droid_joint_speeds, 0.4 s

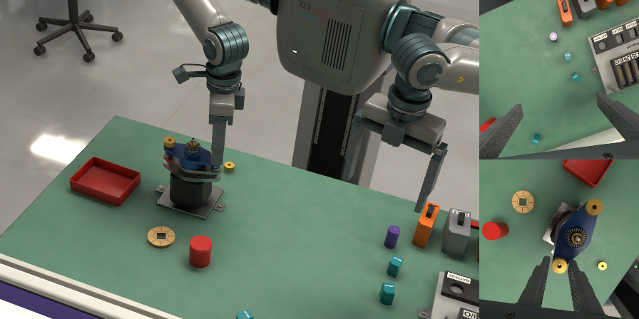R joints 124 10 -120 98 -57 66 127, 566 3 151, 0 -1 -100, -82 -57 0, 32. L joints 119 54 -98 96 108 -103 43, 582 372 265, 0 0 -100, 0 100 0, 128. Torso joints 614. Camera 1545 633 1051, -68 -40 -62, -56 83 8

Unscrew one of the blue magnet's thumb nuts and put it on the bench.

[-0.18, 0.09, 0.25, 0.01, -0.23, 0.20, -1.47, 1.00, -0.01, 0.00, 0.00, 0.00, 0.00, 0.01, 0.00, 0.00, 0.004]
